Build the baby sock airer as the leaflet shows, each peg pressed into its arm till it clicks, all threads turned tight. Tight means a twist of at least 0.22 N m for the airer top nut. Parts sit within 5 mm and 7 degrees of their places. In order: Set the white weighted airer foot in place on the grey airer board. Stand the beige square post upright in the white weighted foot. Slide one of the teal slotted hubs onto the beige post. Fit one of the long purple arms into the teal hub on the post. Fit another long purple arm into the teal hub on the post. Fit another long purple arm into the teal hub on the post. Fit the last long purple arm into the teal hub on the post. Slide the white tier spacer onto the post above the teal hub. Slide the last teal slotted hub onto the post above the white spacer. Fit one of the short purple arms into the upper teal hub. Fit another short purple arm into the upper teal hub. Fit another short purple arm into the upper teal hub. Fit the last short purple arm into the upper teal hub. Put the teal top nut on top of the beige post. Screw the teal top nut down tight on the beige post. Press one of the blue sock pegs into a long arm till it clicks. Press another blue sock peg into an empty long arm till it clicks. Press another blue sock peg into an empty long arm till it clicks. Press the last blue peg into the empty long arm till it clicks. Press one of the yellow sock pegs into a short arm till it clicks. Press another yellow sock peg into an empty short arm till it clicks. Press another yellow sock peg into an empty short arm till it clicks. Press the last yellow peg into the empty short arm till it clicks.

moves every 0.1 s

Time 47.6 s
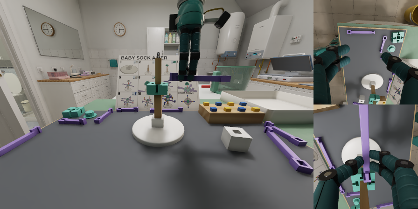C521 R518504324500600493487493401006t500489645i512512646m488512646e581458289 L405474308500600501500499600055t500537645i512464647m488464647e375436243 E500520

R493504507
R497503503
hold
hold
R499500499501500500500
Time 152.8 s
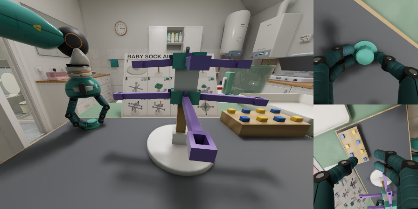C521 R596473310500600500471500404027t500477645i512522647m488522646e627446250 L445543330501600501586499551034t500525645i512474646m488474646e395464277 E500520

Lt500495500i500504500m500504500
Lt500496500i500504500m500504500
Lt500501500i500504500m500499500
Lt500492497i500505499m500506498
Lt500483493i500511496m500513496
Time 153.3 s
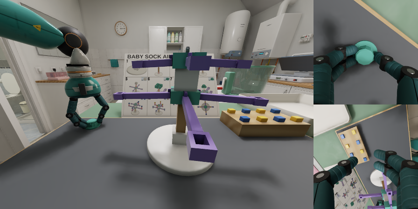C521 R596473310500600500471500404027t500477645i512522647m488522646e627446250 L445543330501600501586499551025t500520645i512478646m488478646e395464277 E500520

Lt500476490i500516494m500519494
Lt500485494i500513496m500511497
L502494499500498500500t500486495
L505484496500495500500
L511473491500487500500
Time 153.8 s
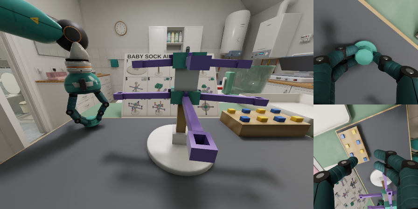C521 R596473310500600500471500404027t500477645i512522647m488522646e627446250 L446540329501600501584499554023t500519644i512479646m488479645e395463276 E500520

L519465484499476500500
L525460480499469500500e505475499
L527459478499466500500t500483493i500514495m500512496
L527459478499465500500t500481492i500516495m500514496
L528459478499465500500t500479491i500517494m500516495
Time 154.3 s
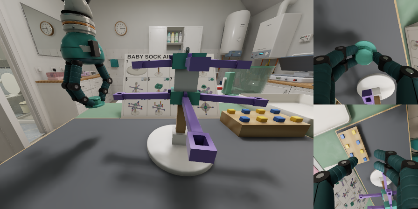C521 R596473310500600500471500404027t500477645i512522647m488522646e627446250 L460517318501600500537499593023t500519644i512479646m488480646e397451276 E500520

L528459479499466500500
L528459479499466500500
L528459478499465500500e517471499
L528459478499465500500
L528460479499465501500
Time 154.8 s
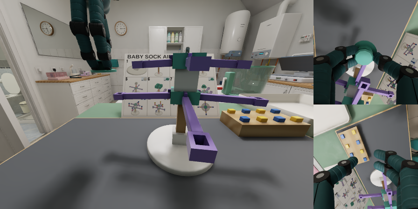C521 R596473310500600500471500404027t500477645i512522647m488522646e627446250 L475494306501600500474500597022t500519644i512479646m488480646e405436275 E500520

L529460479499465500500
L534465484500463500500
L541474493500460500500
L547485503499460500500
L550493511499461500500
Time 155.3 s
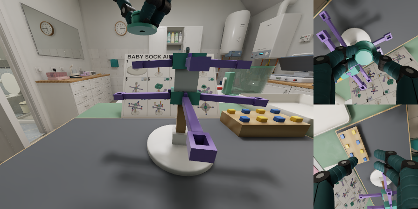C521 R596473310500600500471500404027t500477645i512522647m488522646e627446250 L497480302501600499417501556022t500519644i512479646m488480646e423424276 E500520

L548499514500465501500
L543501512501469501500
L532504509501476500500
L520508506501485499500
L510508503500493499500t500481492i500515495m500514495
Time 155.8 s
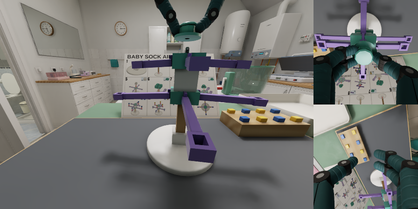C521 R596473310500600500471500404027t500477645i512522647m488522646e627446250 L515482307500600499401500515022t500519644i512479646m488480646e445423278 E500520

L503504501t500486495i500512497m500510497
L500501500
hold
Li500512496
L499501500e499497498
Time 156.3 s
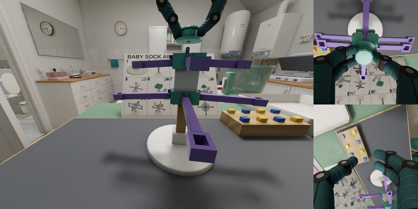C521 R596473310500600500471500404027t500477645i512522647m488522646e627446250 L515483307500600499401500514023t500519645i512479646m488480646e446424279 E500520

L499503499501500499500
L499504499
L499505500
L500504500
L500503500
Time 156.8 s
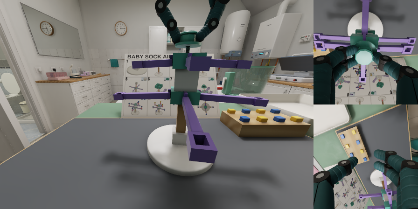C521 R596473310500600500471500404027t500477645i512522647m488522646e627446249 L515485307501600500401501514023t500519645i512479646m488480646e445423279 E500520

L500503500
L500504500
hold
L500502500
hold
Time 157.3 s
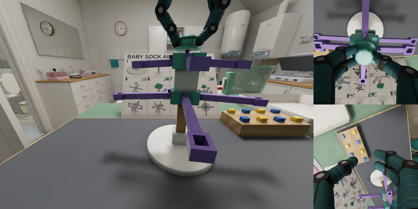C521 R596473310500600500471500404027t500477645i512522647m488522646e627446249 L515487307501600500401501514023t500519645i512479646m488480646e445424279 E500520

hold
hold
L500502500
L500504500499504500500
L500504500499524500500
L500502499500545499500t500484494i500513496m500512496
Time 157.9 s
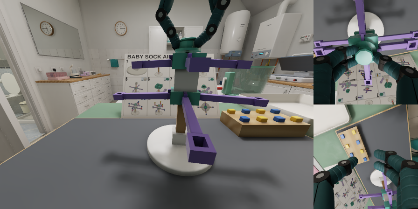C521 R596473310500600500471500404027t500477645i512522647m488522646e627446250 L515487307501600499407502537023t500519645i512479646m488480646e444426280 E500520

L500502500500555499500t500482493i500514495m500513495
L500502500500558500500t500480491i500516494m500515494
L500502499500559500500t500479491i500517494m500516494
L500502499501559500500
L500502500501558499500
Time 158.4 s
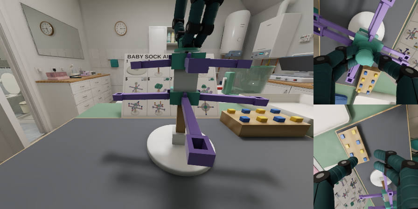C521 R596473310500600500471500404027t500477645i512522647m488522646e627446250 L515487307501600499488501599022t500519645i512479646m488480645e443432283 E500520

L500502500500558499500
L500502500500558500500
L500502500500558500500
L500502500500559500500
L500502499500559499500
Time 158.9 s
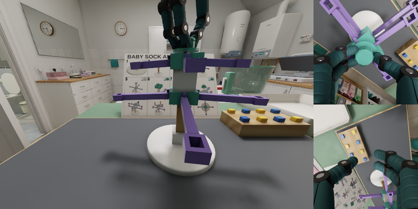C521 R596473310500600500471500404027t500477645i512522647m488522646e627446250 L515487307501600499575500566022t500519645i512479646m488480645e443439286 E500520

L500502500500558499500
L500502500500558500500e500507502
L500502500500558500500
L500502500500558499500
L500502500500558499500
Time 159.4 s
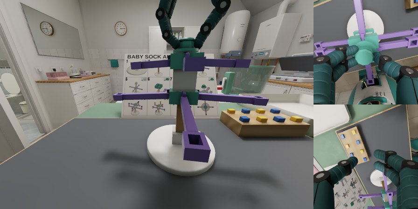C521 R596473310500600500471500404027t500477645i512522647m488522646e627446250 L515488307501600499590498456022t500519645i512480645m488481645e443443288 E500520

L500502500500559499500
L500502500500559499500
L500502500500558499500
L500502500500558500500e500502500
L499502500501558500500e499496499
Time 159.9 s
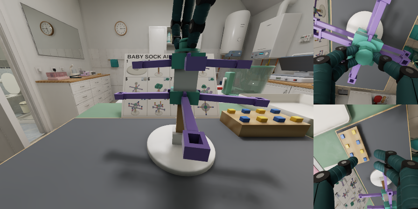C521 R596473310500600500471500404027t500477645i512522647m488522646e627446249 L515488307501600499504499400022t500519645i512480645m488481645e444446288 E500520

L499502500500558499500
L500502500500558499500
L500502501500558500500
L500502501501555500500
L500502500500535500500
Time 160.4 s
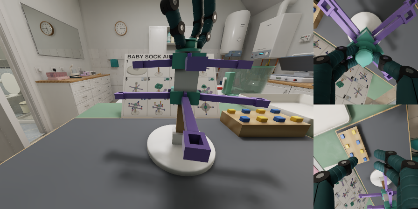C521 R596473310500600500471500404027t500477645i512522647m488522646e627446250 L515488307501600499417500444022t500519645i512480646m488481645e444448289 E500520

L500502500500513500500
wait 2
Lt500489496i500509497m500508497
Lt500501500i500501500m500501500
L500501500t500502500i500499500m500499500
Lt500502500i500497500m500497500
Lt500503500i500496500m500496500
Lt500508500i500492501m500492501
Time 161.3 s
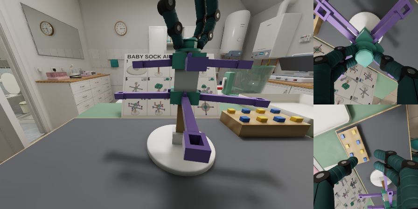C521 R596473310500600500471500404027t500477645i512522647m488522646e627446250 L515488307501600499415500448028t500523645i512477645m488478645e444449289 E500520

Li500490501m500490501
Li500490501m500490501
Lt500503500i500492501m500491501
Li500494501m500493501
Lm500495501
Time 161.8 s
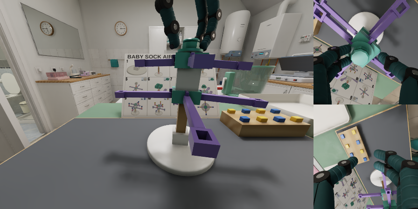C521 R596473310500600500471500404027t500477645i512522647m488522646e627446250 L515488307501600499415500448048t500531645i512466647m488466646e444449289 E500520

Li500502500m500502500
L501499500i500504500m500505500
L502497500i500505500
L503497500500487500500
L502498500500464500500e500492498
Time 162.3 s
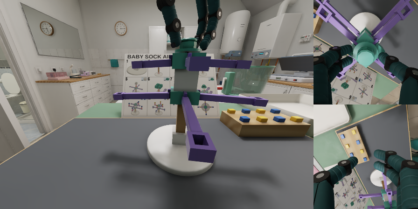C521 R596473310500600500471500404027t500477645i512522647m488522646e627446249 L515487307501600499416500446045t500531645i512469647m488469647e445448289 E500520

L500500500499448500500
L499500500499443501500
L500500500499442501500
L500500500500442501500
L500500500500442501500
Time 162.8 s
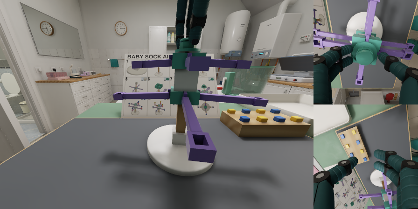C521 R596473310500600500471500404027t500477645i512522647m488522646e627446249 L515487307501600498509498400044t500531645i512470647m488470647e444444288 E500520

L500500500500442500500
L500500500500442500500e498489496
L499500500499442501500
L500500500499442501500
L500501501500442500500
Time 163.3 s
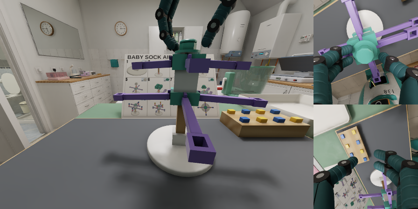C521 R596474310500600500471500404027t500477645i512522647m488522646e627446249 L515487307501600498592498461044t500531645i512470647m488470647e444440286 E500520

L500500501500442500500
L499500500499442501500
L500500500499442501500e501487495
L500500500500442501500
L500500500500442501500
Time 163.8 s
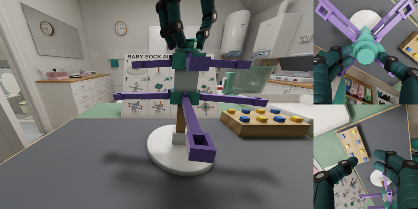C521 R596473310500600500471500404027t500477645i512522647m488522646e627446250 L515487307501600499577500564044t500531645i512470647m488470647e444433284 E500520

L500499499500443500500
L500500500499442500500
L500500500499442501500
L500500501499442501500
L500500500500442501500e503485491
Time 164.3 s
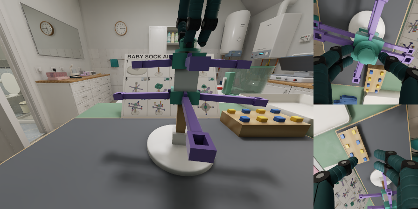C521 R596473310500600500471500404027t500477645i512522647m488522646e627446249 L516487307501600498480502598044t500531645i512470647m488470647e445428281 E500520

L499500500500442501500
L500499500500442501500
L500501500499442500500
L500501500499443500500
L499501500500455501500
